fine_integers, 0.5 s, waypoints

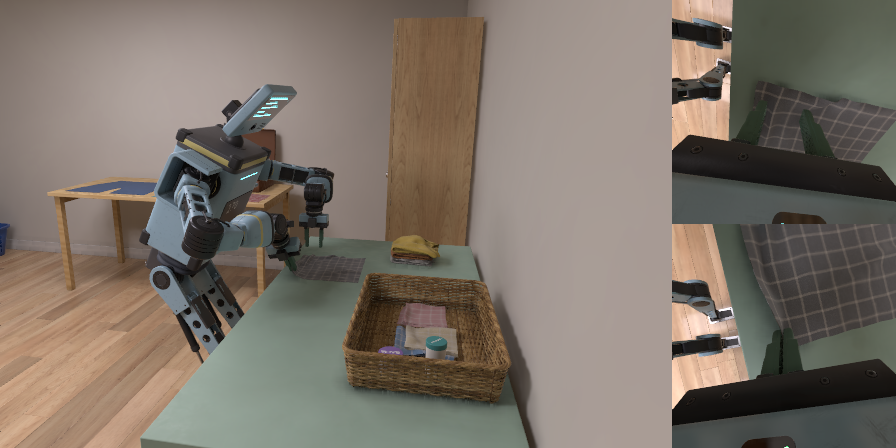R 368 -143 39, 19 46 -87, 98 -1 21, 2. L 390 86 58, 0 -1 -100, 100 3 0, 44. Base. Camera 824 -1709 622, -18 95 -25, 98 19 1
36812,-14268,3870,-19832,-20671,-7087,180,39040,8590,5824,21781,22509,-80,4403,0,0,0

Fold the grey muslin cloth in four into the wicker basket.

36829,-14281,3872,-19830,-20679,-7093,0,36967,8678,2960,22269,22004,-55,4408,6,-4,0
